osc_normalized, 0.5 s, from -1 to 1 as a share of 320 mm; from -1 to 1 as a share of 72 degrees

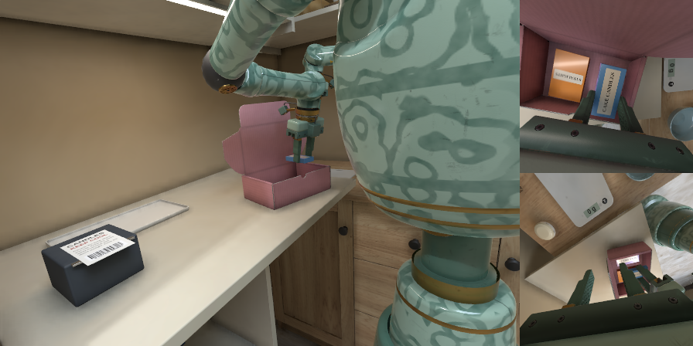R 570 -140 1079, -6 23 -97, -99 -13 3, 46. L 454 -18 971, 22 2 -97, 15 -99 1, 40. Base. Camera -232 472 1145, 87 -43 -25, -46 -88 -10

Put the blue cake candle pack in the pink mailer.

[0.000, 0.000, 0.000, 0.000, 0.000, 0.000, 0.16, 0.003, -0.001, -0.157, 0.000, 0.000, 0.000, 0.33, 0.000, 0.000, 0.000]
